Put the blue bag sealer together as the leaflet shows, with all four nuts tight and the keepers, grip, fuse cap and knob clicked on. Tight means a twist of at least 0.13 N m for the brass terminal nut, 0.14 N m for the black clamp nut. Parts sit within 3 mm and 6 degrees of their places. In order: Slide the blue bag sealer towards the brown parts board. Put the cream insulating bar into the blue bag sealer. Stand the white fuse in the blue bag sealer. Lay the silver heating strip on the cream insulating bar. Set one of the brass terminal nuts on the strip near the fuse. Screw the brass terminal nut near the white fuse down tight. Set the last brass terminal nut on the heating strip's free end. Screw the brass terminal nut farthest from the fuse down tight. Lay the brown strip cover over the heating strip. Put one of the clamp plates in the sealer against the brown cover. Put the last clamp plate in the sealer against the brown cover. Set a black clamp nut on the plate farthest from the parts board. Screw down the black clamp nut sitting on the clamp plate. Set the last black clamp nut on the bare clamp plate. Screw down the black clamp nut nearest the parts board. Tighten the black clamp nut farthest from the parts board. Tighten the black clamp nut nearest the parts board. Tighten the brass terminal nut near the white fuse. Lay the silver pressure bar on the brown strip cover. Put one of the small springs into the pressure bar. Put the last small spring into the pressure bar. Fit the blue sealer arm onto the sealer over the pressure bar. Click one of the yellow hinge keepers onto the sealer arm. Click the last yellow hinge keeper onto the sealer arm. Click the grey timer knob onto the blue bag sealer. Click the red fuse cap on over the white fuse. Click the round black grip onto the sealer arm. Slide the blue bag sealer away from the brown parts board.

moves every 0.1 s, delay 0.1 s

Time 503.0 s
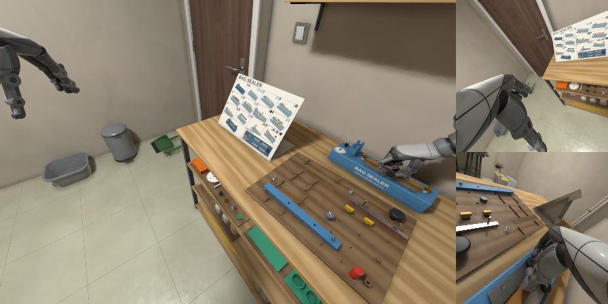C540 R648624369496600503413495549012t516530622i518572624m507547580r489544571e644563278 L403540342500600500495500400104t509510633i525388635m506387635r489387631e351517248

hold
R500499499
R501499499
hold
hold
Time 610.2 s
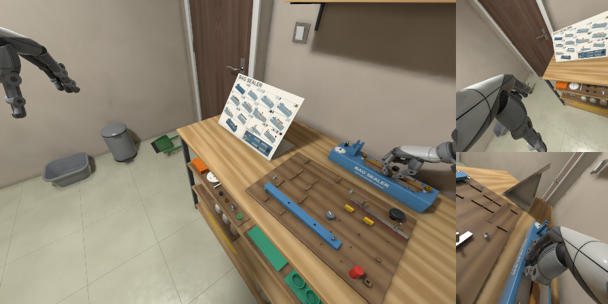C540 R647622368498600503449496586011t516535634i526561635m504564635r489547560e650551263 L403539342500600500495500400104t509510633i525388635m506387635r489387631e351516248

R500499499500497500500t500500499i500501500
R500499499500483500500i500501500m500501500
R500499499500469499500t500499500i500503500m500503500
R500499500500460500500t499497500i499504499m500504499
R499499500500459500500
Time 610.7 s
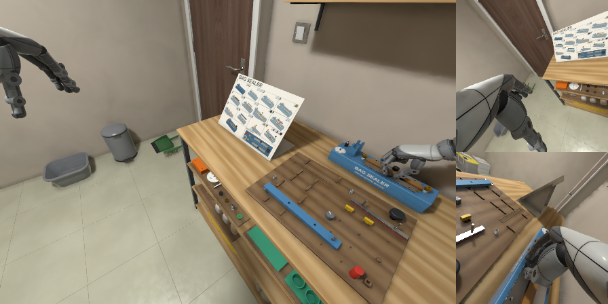C540 R648622368497600503421496561017t516533633i526565635m504567635r489547560e647557273 L403539342500600500495500400104t509510633i525388635m506387635r489387631e351516248

R498499500499473501500t500499500i500501500m500501500
R498499499499489500500t500500501i500502501m501501501r500498504
R499498498i500502501m502501501r500498505
Rr500498505
hold
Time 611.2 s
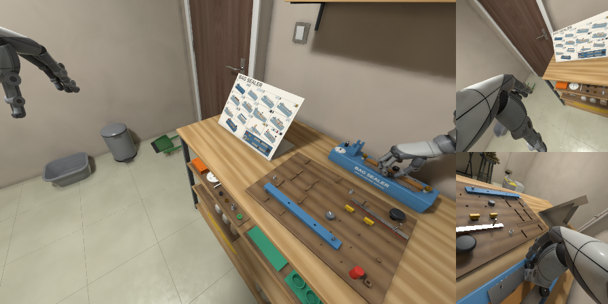C540 R647622368496600502409496541021t515531634i525568635m505569635r489545565e643561281 L404539342500600500495500400104t509510633i525388635m506387635r489387631e351516247

Ri500501500r500499503
Rt500503500i500498500m501497500r500499505
Rt501504500i500496500m501495500
Rt500499500m501495500
Rt500499500i500496500m500495500
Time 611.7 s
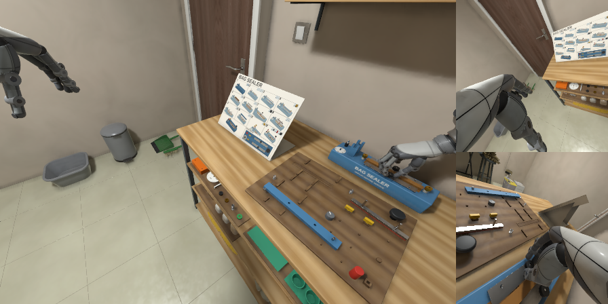C540 R647622368496600501409496541017t516533634i525566635m507566635r489543571e643561281 L404539342500600500495500400104t509510633i525388635m506387635r489387631e351516248

Ri500496500m500499500
Ri500496500
Rt500501500i500500499m500499499
Rt501514496i499495498m500493497r500500499
Rt502522493i498491496m500489495r500500497
Rt501518494i498492497m499490496
R499498499500503500500t502520493i498490496m499489495r500500497e500496498
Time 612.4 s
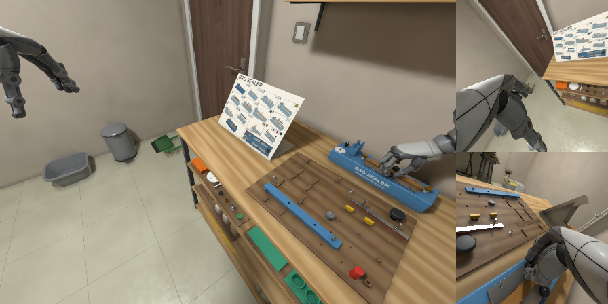C540 R647622368496600501409496541012t516534634i526562635m507563635r489543569e643561281 L404539342500600500495500400104t509510633i525388635m506387635r489387631e351516247

R500498499500510500500t502524492i498489496m499487494r500500497e505494490 Le498504504
R500499499500517500500t502527489i498487495m499486493r500500497
R500499498500522500500t503530488i497485494m499484492r500501497
R500498499501525500500t503533486i496485494m499482491r500501497
R501498499501525500500t503532486m500481490r500501497
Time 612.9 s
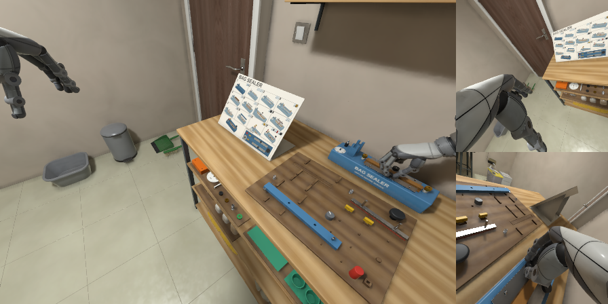C540 R647623368497600501419497559010t516535633i526560634m506563635r489544565e647558274 L403539342500600500495500400104t509510633i525388635m506387635r489387631e351516248

R501499500501524500500t503533485i497486494m500480489
R501499500500522500500t503533486m498479489r500501498
R501499499501517500500t503533485
R501499499t503533485r500502499
Rt503533485m504484492
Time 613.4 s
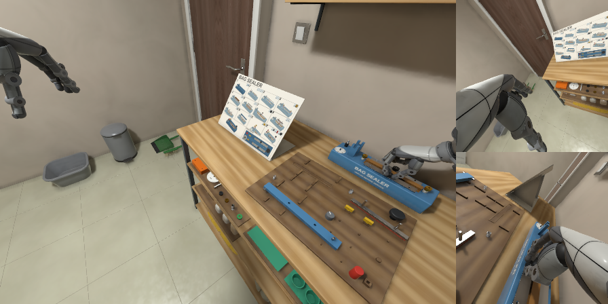C540 R647623368498600502447497585007t516536634i525559634m501560634r489545561e650552264 L403540342500600500495500400104t509510633i525388635m506387635r489387631e351516248

R502499500500501500500t502533485
Rt502533485m504483491e499496503
Rt502532486
Rt501532486i497485494
Rt501532486
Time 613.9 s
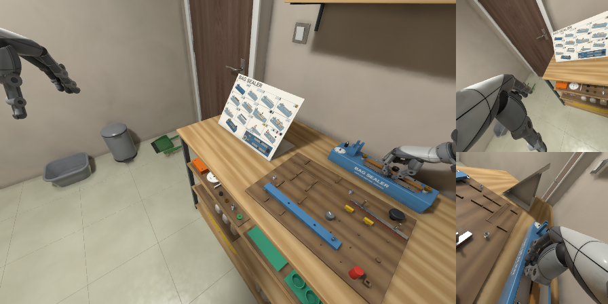C540 R647623368498600503449496586008t516536633i526560635m506562635r489547560e650550263 L404540342500600500495500400104t509510633i525388635m506387635r489387631e351516248

Rt501532486
Rt501532486
R499499498t501532486
Rt501532486
Rt501532486
Rt501532486
Rt501532486
Rt500524491i496489495m499485493
Rt500509498i498496499m500495498
R499499498t500499500i500501500m501500500
Rm501501500
hold
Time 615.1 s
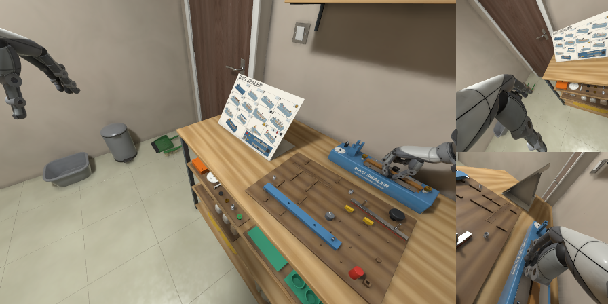C540 R647623368498600503450496586010t516535634i528561635m506564636r489547560e650550263 L403540342500600500495500400104t509510633i525388635m506387635r489387631e351516247

Rt500499499i500500499m500500499
Rt500497499i500503499m500502499
Rt499494500i500509500m500506499r500499503
Rt499496501i500510501m501506500r500499506
Rt500499501i498505501m501504500r500499506
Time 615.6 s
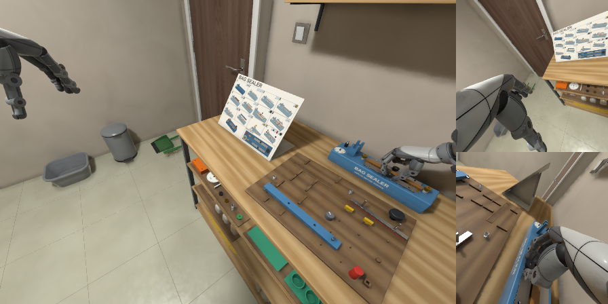C540 R647623368498600503450496586022t515530633i528568635m506569635r489546562e650550263 L403540342500600500495500400104t509510633i525388635m506387635r489387631e351516247

Rm501500500r500499505
Rm500499500r500498504
Rr500498504
hold
hold
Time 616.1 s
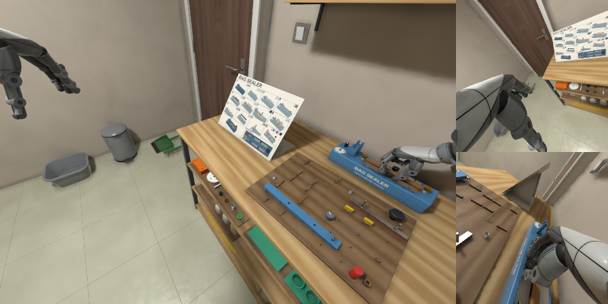C540 R647623368498600503450496586024t515530634i526570635m507571635r489543571e650550263 L403540342500600500495500400104t509510633i525388635m506387635r489387631e351516248

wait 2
R499499499500499500500
R500499499500496500500
R500499499500483500500
R500499499500469500500
R500499500500460500500
R499499500500459500500
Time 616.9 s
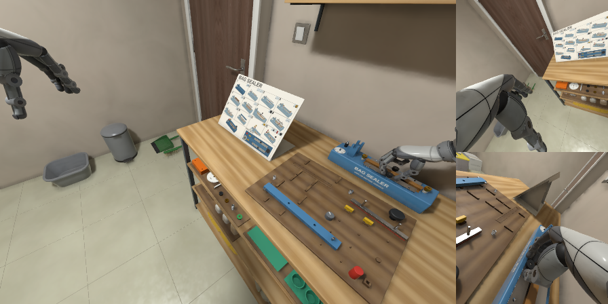C540 R648623368497600502426496567024t515531634i526570635m507570635r489543571e647557272 L403540342500600500495500400104t509510633i525388635m506387635r489387631e351516248

R498499500500473500500
R498498499499489500500
hold
hold
hold
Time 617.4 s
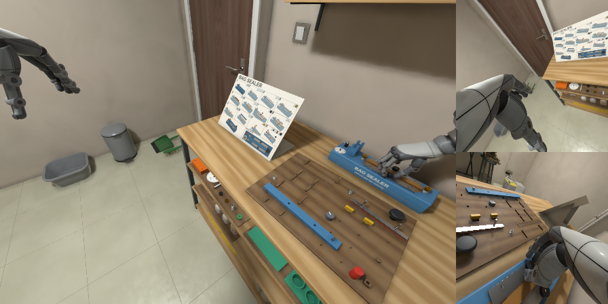C540 R647623368496600501409496541023t515531634i526570635m507570635r489543571e643561280 L404540342500600500495500400104t509510633i525388635m506387635r489387631e351516247

hold
R500499500
R500499500
R500499500
hold
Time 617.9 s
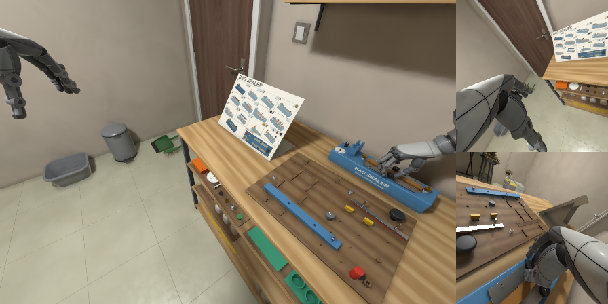C540 R647623368496600501409496541023t515531634i526570635m507570635r489543571e643561281 L403540342500600500495500400104t509510633i525388635m506387635r489387631e351516247

hold
Rt500502500i500497500m500497500
Rt500503500i500495500m500495500
Rt500503500m500495500
Rt500503500i499495500m500495500
Rt500498500i499495500m500495500
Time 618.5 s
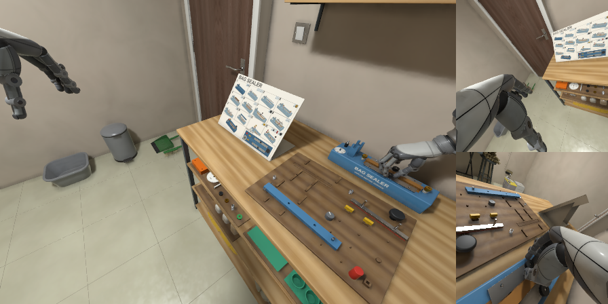C540 R647623368496600501409496541016t516533634i526566635m507566635r489543571e643561281 L403540342500600500495500400104t509510633i525388635m506387635r489387631e351516247

Ri500497500m500500499
Rt501513496i499495498m500494497r500500499
Rt503526491i498489495m499488494r500500497
Rt503526491i498489495
Rt502524492r500500497
R499498499500504500500t502527490i497487495m499487494r500500497
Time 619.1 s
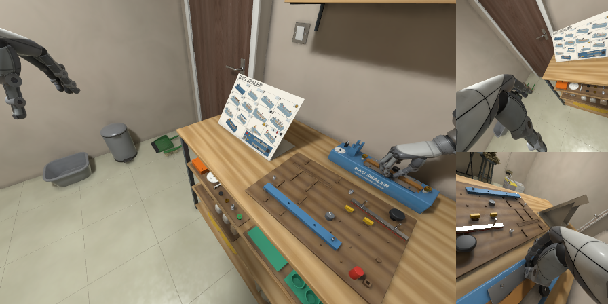C540 R647623368496600501409496541011t516535633i526563635m506563635r489543569e643561281 L403540342500600500495500400104t509510633i525388635m506387635r489387631e351516247

R499498499500511500500t503530487i497486494m499485492r500500497
R499499499501517500500t503533485i496484493m500484491r500500497
R499499499501522500500t503533485r500501497e511489476
R499498499500524500500t503533486r500501497
R500499499500525500500t502529487i498486494m498484492r500501497
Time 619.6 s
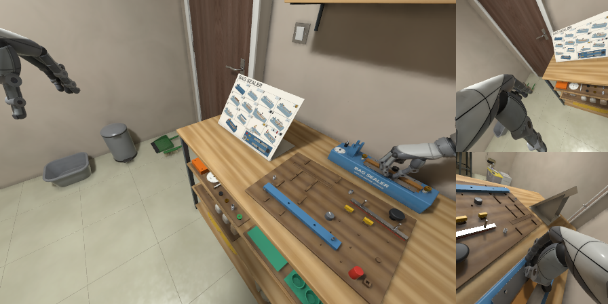C540 R647623368497600502422497563011t516536633i525562634m508564635r489544563e647557272 L403540342500600500495500400104t509510633i525388635m506387635r489387631e351516248

R500499500501524500500t503531487m497482492r500501498
R501498500501522500500t502528488i498490496m497484492
R500499499501516500500t503531487i497489496m498482491r500502499
Rt503532485i497487495m499483491
Rt503532485
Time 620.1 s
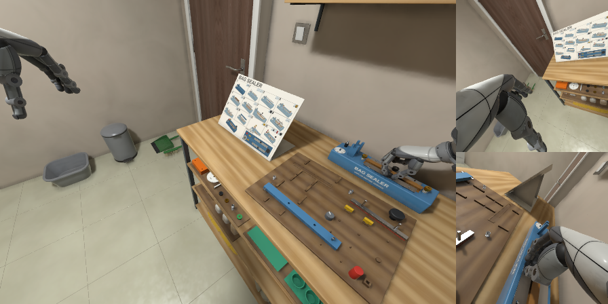C540 R647623369498600503448497585009t516536633i526561634m506563635r489546561e650552264 L403540342500600500495500400104t509510633i525388635m506387635r489387631e351516248

Rt502532485
Rt502531486
Rt501516494i498493497m502491496
Rt500499500i500501500m501500500
Rm500501500
R500498500500500500500i500501500
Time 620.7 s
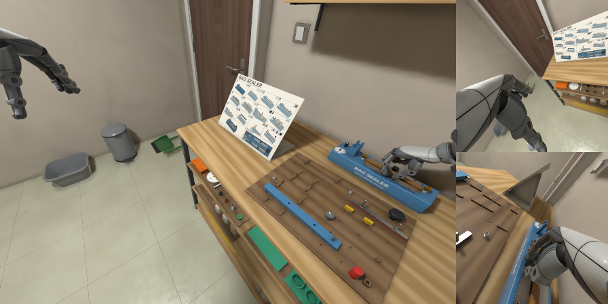C540 R647623368498600503449496586011t516535633i527562634m504563635r489547560e650551263 L403540342500600500495500400104t509510633i525388635m506387635r489387631e351516248

R500499499500491500500t500501500i500501500m499501500
R500499500500476500500t500500499i500501500
R500499500500463500500t500497499i500504500m499504500
R500499500500457500500e481521549
R499499499500465500500m500502500
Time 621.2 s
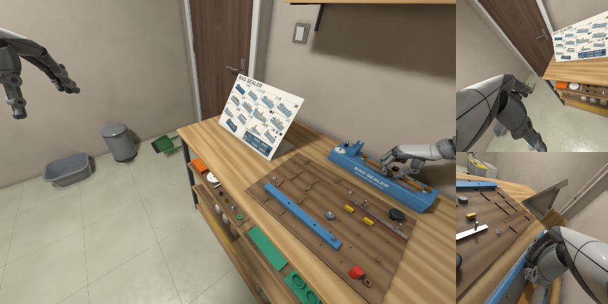C540 R648623369497600502417496555018t516532633i527566635m503567634r489547560e646559275 L403540342500600500495500400104t509510633i525388635m506387635r489387631e351516248

R497499499499481500500i500502500m501501500r500499502
Rt500500501
hold
Rr500500501
Ri499501500m501502500r500499505
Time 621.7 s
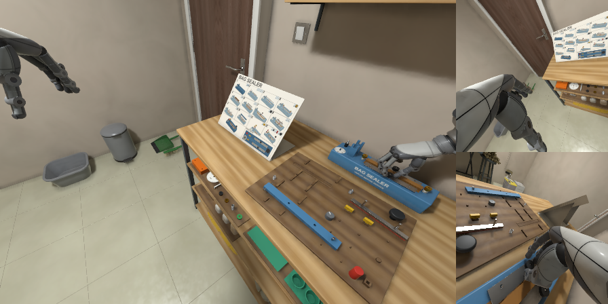C540 R647623368496600501409496541020t516532633i527568635m504568634r489546562e643560281 L403540342500600500495500400104t509510633i525388635m506387635r489387631e351516247

Rt500500501i498500501m503501501r500498509
Rt500503501i499497501m503497501
Rt500499500
Ri500494500m500495500
Rt500498500i500494500m500495500
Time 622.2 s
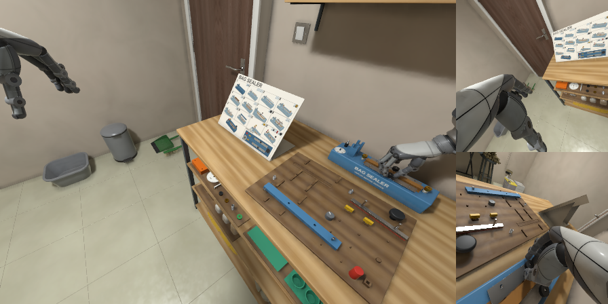C540 R647623368496600501409496541017t516532634i526565636m507565636r489544571e643560282 L403540342500600500495500400104t509510633i525388635m506387635r489387631e351516247

Ri500494500m500494500
Rt500505499i499496498m500497498
Rt502520494i498491496m499492495r500500498
Rt504532487i497486493m499486492r500500497
Rt502526491i497487495m499488494r500500497
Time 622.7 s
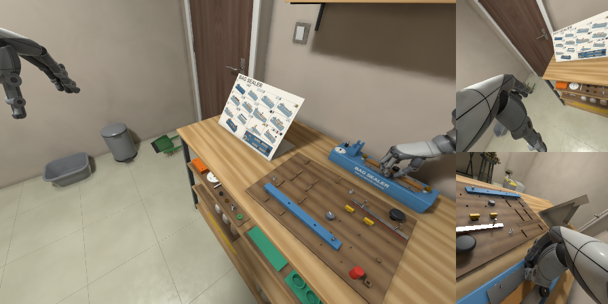C540 R647623368496600501409496541012t516534633i526561635m506562635r489544570e643560281 L404540342500600500495500400104t509510633i525388635m506387635r489387631e351516247

R500498499500501500500t502526491m499487494r500500497
R500498499500507500500t503529489i496485494m499486493r500500497
R500498499500514500500t503532486i496483492m500484491r500500497
R500498499501520500500t503531486r500501497
R500498499501524500500t503534485i495481492m499481490r500501497
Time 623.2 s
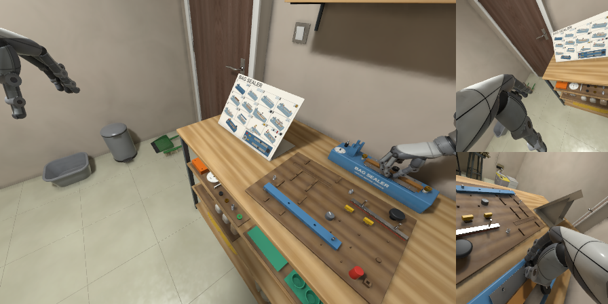C540 R647623368497600501417497555010t516535633i526560635m507563635r489544564e646559276 L403540342500600500495500400104t509510633i525388635m506387635r489387631e351516247

R500498499501526500500t503533485r500501497
R500498499501525500500t503533486m496479490
R501499498500523500500t503534485r500501498
R502499499500520500500t503534485i499483493e503485487
R502499500501512500500t503534485m502482491r500501499
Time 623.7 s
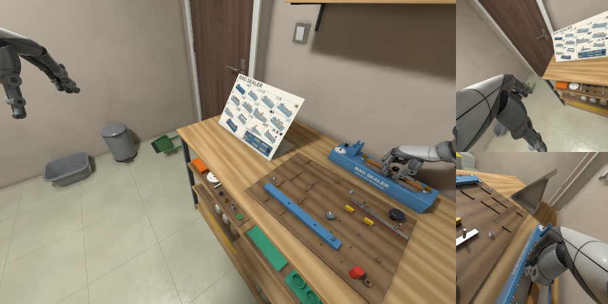C540 R647623368497600502443497582009t516535634i523560635m502560635r489546561e650554266 L403540342500600500495500400104t509510633i525388635m506387635r489387631e351516248

Rt503534485i499482492m503484491
Rt502534485i498484493
Rt502534485i496486494
Rt501526490i498495498m505487493
Rt500508498i500499500m503494498
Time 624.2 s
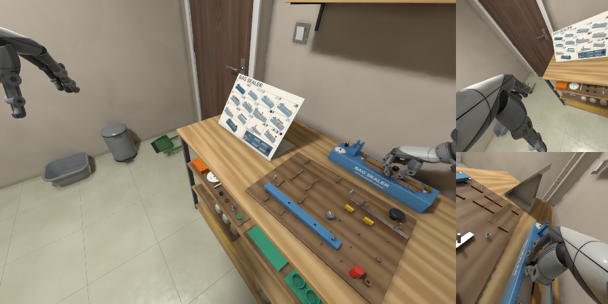C540 R647622368497600503448496586004t516537633i525553633m500561635r489546560e650550264 L404539342500600500495500400104t509510633i525388635m506387635r489387631e351516249

Rt500498500i501501500m500498499
Rt500498500i500501500m498498499
R502499501500497499500t500498500i500502500
R503499501500483499500t500499500i500503500m499500499
R503499501500468500500t500497500i501507501m500503500r500499502
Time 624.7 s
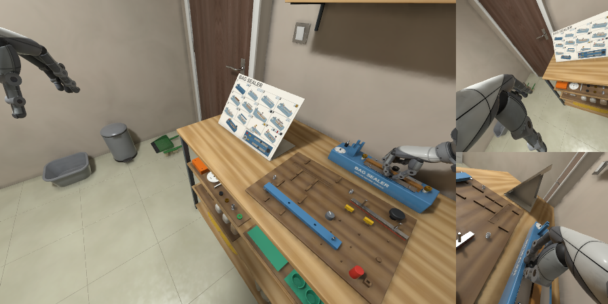C540 R647622368498600502445497584009t516533634i527555634m501562635r489546560e650551264 L404539342500600500495500400104t509510633i525388635m506387635r489387631e351517249

R503499502500459500500t499495500i501514501m502507500r500498505
R501499502500458500500t500497500i500515501m504507500r500498507
R499499500500472500500t500500501i497512500m504505500r500499506
R498498499500489500500t500500501i498503500m503502500r500499505
R500499498i499498500m502500500
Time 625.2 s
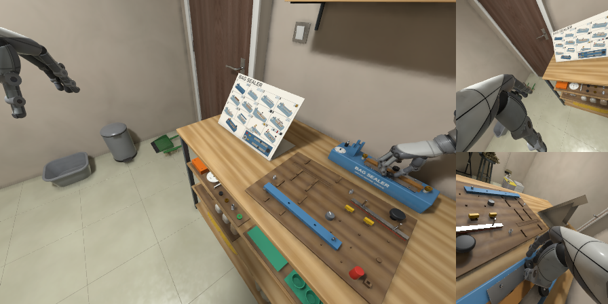C541 R648622368496600502409496540023t516532634i526574635m504570635r489544568e643560280 L404540342500600500495500400104t509510633i525388635m506387635r489387631e351516248

Rm502500500r500500502
Rt500501500i500501500m501499500
Rt501504500i500499500m501496500r500500501
Ri500497500
Rt500499500m500495500
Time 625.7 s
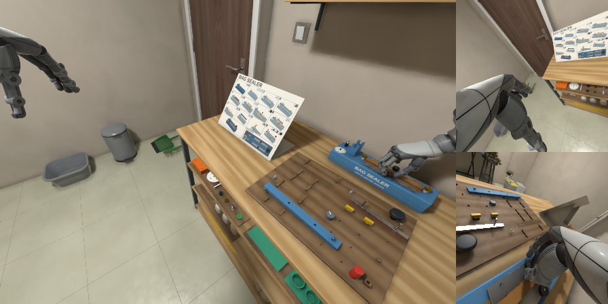C540 R648622368496600501408496540019t516534634i526571635m507568635r489543571e643561282 L403539342500600500495500400104t509510633i525388635m506387635r489387631e351516248

Ri500497501m500495500
Ri500497501m500495500
R499499499i500496500m500501500
Ri500494499
Ri500494500
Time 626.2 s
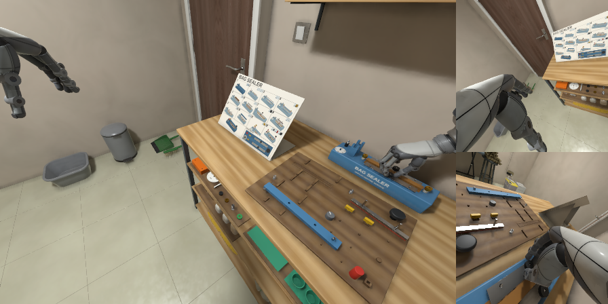C540 R647622368496600501408496539016t516532634i526564635m507565636r489543571e643561282 L403539342500600500495500400104t509510633i525388635m506387635r489387631e351516248

Ri500499500m500499500
Rt501511497i499496498m500494497r500500499
Rt502518495i498493497m499491496r500500497
Rt502521493i498490496m499490495
R499498499500503500500t502523491i497488495m499489495r500500497
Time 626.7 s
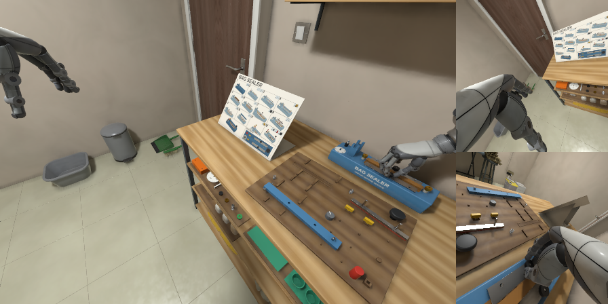C540 R647622368496600501408496539012t516535634i526563635m507563635r489543569e643561282 L403539342500600500495500400104t509510633i525388635m506387635r489387631e351516248

R498498499500506500500t502526490i497487495m499487494r500500497
R498498499500507500500t503529488i497485494m499486493r500500497
R499498499500508500500t503532485i497484493m500484492r500500497
R499498500500508500500t503532485r500501497
R499498500501508500500t503532486r500501497e504495493
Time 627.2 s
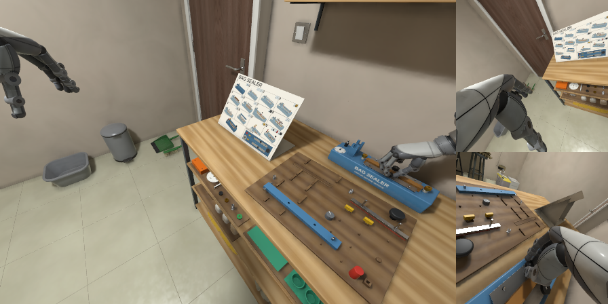C540 R647622368497600501413497549011t516536633i526562635m507563635r489544564e644560278 L403539342500600500495500400104t509510633i525388635m506387635r489387631e351516248

R499498499501509500500t503532486 Le499502503
R499498499500509500500t503533486r500501498
R499499499500508500500t503533485i497486494
R499499499500508500500t502530487i497488495m497485493r500501499
R500498499501508500500t502527489i498490496m497487493r500502499
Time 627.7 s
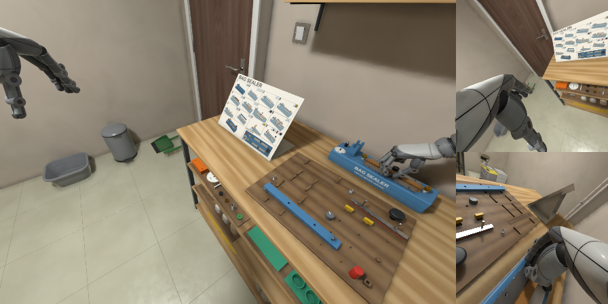C540 R647623368497600502422497562010t516535633i526561634m508564635r489545561e647556273 L403539342500600500495500400104t509510633i525388635m506387635r489387631e351516248

R500498500501508500500t502527489m498486493
R500498500500508500500t502530487i497488495m500484492
R500498500500508500500t502532486m500483491
R500498500500508500500t502532486
R500498500501509500500t502532486
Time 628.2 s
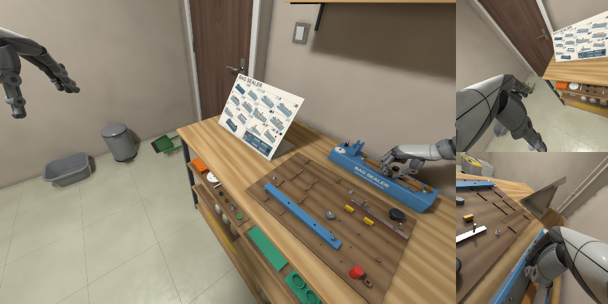C540 R647623368497600502430497572010t516536633i525560634m509564635r489547560e648555269 L403540342500600500495500400104t509510633i525388635m506387635r489387631e351516248

R501498500501509500500t502532486m497482491
R501498500500508500500t502532486
R501498500500505500500t502532486
Rt502532486
Rt502532486i498490496
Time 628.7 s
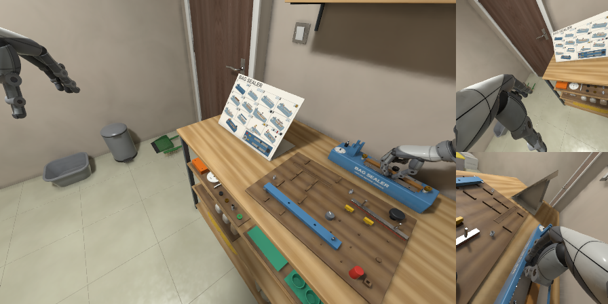C540 R647623368497600502439496579010t516536633i525560634m508565635r489547560e649553266 L403540342500600500495500400104t509510633i525388635m506387635r489387631e351516248

R501498500t502532486
Rt501524491i499492497m498486493
Rt500509498i500497499m499495498
Rt500499500i500501500m501500500
Rm501501500
Ri499501500
Rt500500499i499501500m500501500
R500499499t500499500i500502500m500502500
